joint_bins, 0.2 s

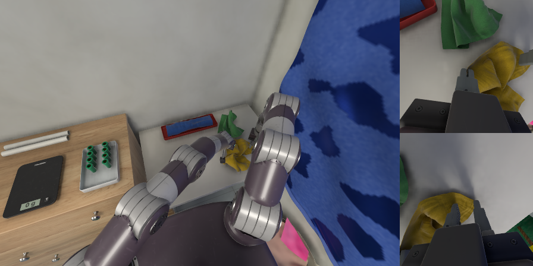R joints 42 53 26 70 0 31 3, 397 -497 31, -1 1 -100, -71 -70 0, 29. L joints -56 76 10 43 -20 22 31, 452 -342 56, 38 -34 -86, -66 -75 0, 2. Torso joints 737. Base. Head -20 52. Camera 13 -29 829, 58 -21 -79, -34 -94 0

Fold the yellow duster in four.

128 135 128 123 128 127 126 79 128 128 128 128 128 128 128 0 128 128 128 128 128 128
